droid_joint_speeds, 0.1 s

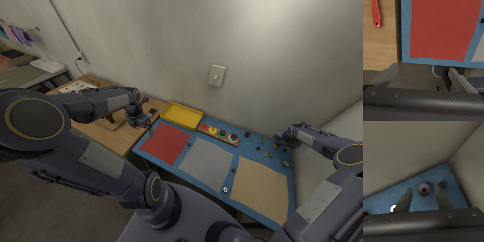R joints 4 51 -7 73 -33 32 32, 667 -318 892, 39 -14 -91, -33 -94 0, 47. L joints 25 -7 -4 117 -21 61 -20, 282 395 1027, 0 0 -100, 0 -100 0, 110. Torso joints 530. Base. Camera 42 37 1541, 58 31 -76, 47 -88 0

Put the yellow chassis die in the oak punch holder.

[0.02, 0.08, 0.00, -0.06, 0.00, -0.02, 0.00, 0.57, 0.00, 0.00, 0.00, 0.00, 0.00, 0.00, 0.00, 0.00, -0.001, 0.000, 0.000, 0.00]
